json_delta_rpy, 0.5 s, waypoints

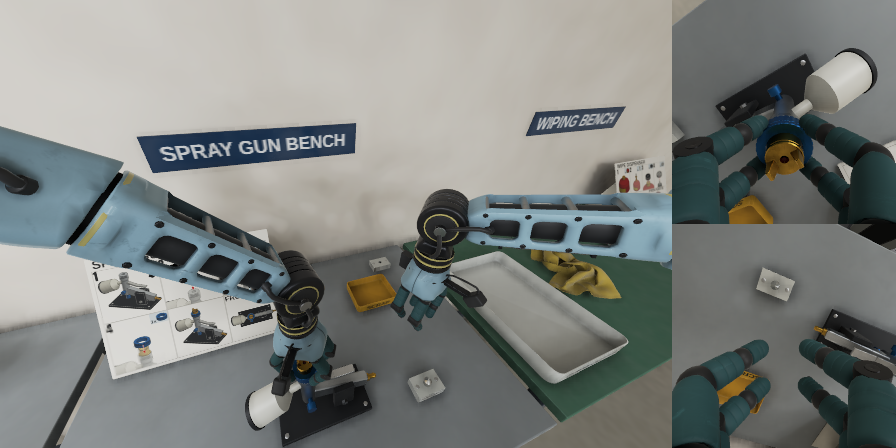R 423 -185 237, 0 0 -100, -60 80 0, 24, tips 19 -20 131, 19 20 131, -19 20 131, -19 -20 131. L 364 35 178, 0 0 -100, 26 97 0, 23, tips 20 19 129, 19 -20 130, -19 -18 130, -19 19 130. Base. Camera 144 -7 634, 84 -6 -54, -7 -100 0

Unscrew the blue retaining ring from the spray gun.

{"right": {"position": {"x": -0.6, "y": 0.3, "z": 0.3}, "thumb": {"thumb_x": 0.0, "thumb_y": 0.2, "thumb_z": -0.1}, "index": {"index_x": 0.0, "index_y": -0.2, "index_z": -0.5}, "middle": {"middle_x": 0.0, "middle_y": -0.2, "middle_z": -0.5}, "ring": {"ring_x": 0.0, "ring_y": 0.2, "ring_z": -0.5}}, "left": {"position": {"x": -1.5, "y": 0.1, "z": 1.4}, "rotation": {"roll": 0.0, "pitch": 0.1, "yaw": -29.2}, "grip": 0.40, "thumb": {"thumb_x": -0.9, "thumb_y": 12.5, "thumb_z": 1.3}, "index": {"index_x": 0.0, "index_y": -10.7, "index_z": 0.5}, "middle": {"middle_x": 0.0, "middle_y": -13.8, "middle_z": 0.5}, "ring": {"ring_x": 0.0, "ring_y": 12.8, "ring_z": 0.6}}, "base": {"forward": 0.2, "left": 0.0, "turn_left": 0.0}}
